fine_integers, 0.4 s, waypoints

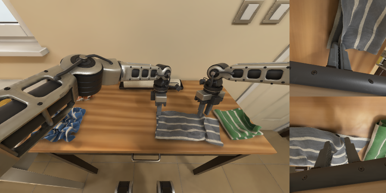R 417 -293 838, -27 -1 -96, 22 -97 -6, 30. L 431 -73 824, -31 0 -95, -95 7 31, 2. Base. Head 0 46. Camera 121 0 1259, 70 0 -72, 0 -100 0
41675,-29283,83766,-30666,-3574,4247,3045,43050,-7334,82393,19757,-21185,-3085,179,0,0,0,-5,7986

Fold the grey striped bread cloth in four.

41690,-30320,88081,-30969,-3597,3120,3045,43051,-7331,82382,19753,-21190,-3088,9,-2,-2,0,-8,7986
